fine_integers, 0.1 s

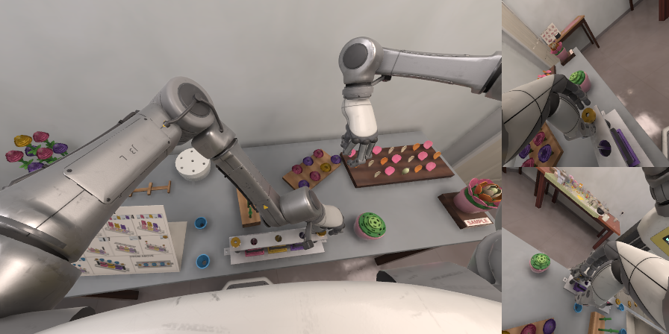R 452 -321 340, 0 0 -100, -100 -1 0, 44, tips 14 20 134, 26 81 135, 7 81 135, -10 44 71. L 307 -262 119, 2 -1 -100, 0 100 -1, 40, tips 14 -23 134, 25 -79 136, 6 -79 135, -11 -43 71. Base. Head -6 55. Camera 128 -11 784, 56 -6 -82, -11 -99 0
45233,-32136,34045,22269,-22123,-38,4431,1358,2041,13443,2585,8089,13546,659,8094,13525,-1039,4354,7092,30712,-26231,11887,-30,31197,-94,3994,1394,-2253,13430,2548,-7877,13553,631,-7857,13507,-1060,-4328,7095,0,0,0,-1058,9652

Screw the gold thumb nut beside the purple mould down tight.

45243,-32145,34060,22263,-22118,-20,4439,1364,2035,13469,2584,8110,13549,658,8025,13500,-1037,4354,7103,30635,-26218,12697,-19,31194,-96,3999,1412,-2262,13432,2535,-7926,13551,627,-7864,13503,-1064,-4296,7097,-3,7,4,-1052,9651
